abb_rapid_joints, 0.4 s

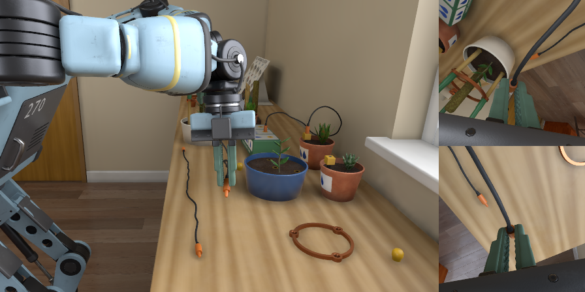R joints 133 48 -107 93 89 -88 -37, 566 -333 165, 7 -19 -98, 98 -16 10, 9. L joints 143 16 -118 88 101 -105 10, 525 192 212, -5 58 -81, -80 -51 -32, 9. Torso joints 390. Base. Camera 516 -902 418, 6 95 -32, 100 -5 3
T_ROB_R: MoveAbsJ [133.4,47.8,-107.3,92.6,89.1,-88.1,-36.7], vmax, fine, tool0;
T_ROB_R: g_MoveTo 9.4;
T_ROB_L: MoveAbsJ [142.6,16.2,-118.0,87.9,101.4,-104.9,10.2], vmax, fine, tool0;
T_ROB_L: g_MoveTo 9.4;
Set_torso [390.2];
Set_base [0.0,0.0,0.0];

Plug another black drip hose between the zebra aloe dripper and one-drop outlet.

T_ROB_R: MoveAbsJ [131.6,52.8,-101.2,92.4,97.2,-80.3,-36.6], vmax, fine, tool0;
T_ROB_R: g_MoveTo 0.0;
T_ROB_L: MoveAbsJ [147.1,19.0,-115.9,89.0,103.7,-104.7,24.3], vmax, fine, tool0;
T_ROB_L: g_MoveTo 0.0;
Set_base [0.1,0.1,0.0];
